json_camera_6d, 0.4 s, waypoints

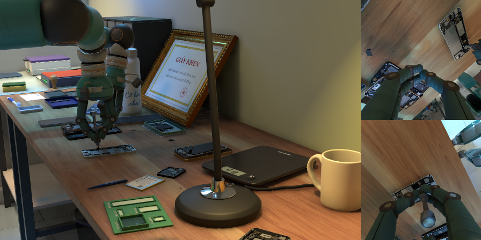R -205 33 1237, 3 97 25, -99 0 11, 4, tips 0 -10 145, 12 9 146, -12 13 146. L -206 -1 1389, -18 98 1, -34 -5 -94, 0, tips 0 6 145, 12 -4 146, -12 -3 146. Base. Camera 391, -2 -97 -25
{"right": {"position": [-0.205, 0.033, 1.237], "rotation": [-0.101, 0.251, -0.963, -0.994, 0.001, 0.105], "gripper": 0.004, "thumb": [0.000, -0.010, 0.145], "index": [0.012, 0.009, 0.146], "middle": [-0.012, 0.013, 0.146]}, "left": {"position": [-0.206, -0.001, 1.389], "rotation": [0.922, 0.174, -0.345, -0.341, -0.052, -0.939], "gripper": 0.000, "thumb": [0.000, 0.006, 0.145], "index": [0.012, -0.004, 0.146], "middle": [-0.012, -0.003, 0.146]}, "base": [0.000, 0.000, 0.000]}

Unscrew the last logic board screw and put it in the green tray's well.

{"right": {"position": [-0.205, 0.035, 1.238], "rotation": [-0.102, 0.250, -0.963, -0.994, 0.001, 0.105], "gripper": 0.000, "thumb": [0.000, 0.010, 0.134], "index": [0.012, -0.001, 0.142], "middle": [-0.012, -0.008, 0.135]}, "left": {"position": [-0.206, 0.000, 1.389], "rotation": [0.922, 0.174, -0.345, -0.341, -0.052, -0.939], "gripper": 0.000, "thumb": [0.000, 0.004, 0.144], "index": [0.012, -0.002, 0.145], "middle": [-0.012, -0.002, 0.146]}, "base": [0.000, 0.000, 0.000]}
